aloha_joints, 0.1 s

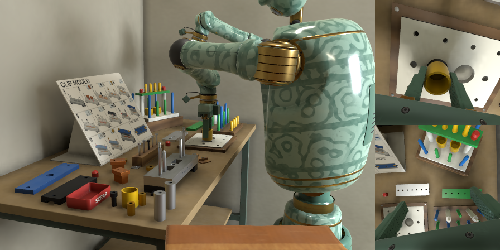R joints 104 47 -69 83 123 -116 54, 609 -298 1103, 32 11 -94, 34 -94 0, 110. L joints 105 -10 -112 80 122 -81 120, 427 -109 865, 0 -1 -100, 17 -99 1, 38. Torso joints 277. Base. Camera -177 1209 1198, 45 -87 -20, -88 -47 1
[1.836, -0.170, -1.946, 1.404, 2.135, -1.414, 2.098, 0.35, 1.817, 0.828, -1.210, 1.450, 2.151, -2.030, 0.939, 1.00, 0.277, 0.000, 0.000, 0.000]

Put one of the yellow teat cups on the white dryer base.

[1.828, -0.169, -1.952, 1.403, 2.124, -1.406, 2.097, 0.00, 1.817, 0.827, -1.209, 1.449, 2.151, -2.030, 0.939, 1.00, 0.277, 0.000, 0.000, 0.000]
